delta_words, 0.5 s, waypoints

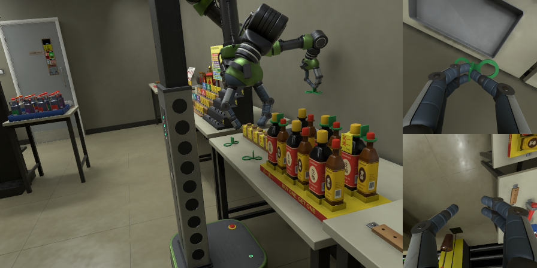R 99 177 657, 3 98 -21, 100 -1 10, 42, tips 0 -30 145, 12 29 147, -12 29 146. L 582 239 1503, 15 98 -12, -53 18 83, 0, tips 0 8 144, 12 -7 146, -12 -7 146. Base. Camera 536, -3 29 96, 99 10 0

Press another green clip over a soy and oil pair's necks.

R right 0 tipaway 0 open 1t500501500i500500500m500500500 L right 9 up 42 near 17 tipaway 1 cw 19 tipleft 4t500470480i500529482m500529483 B500500500
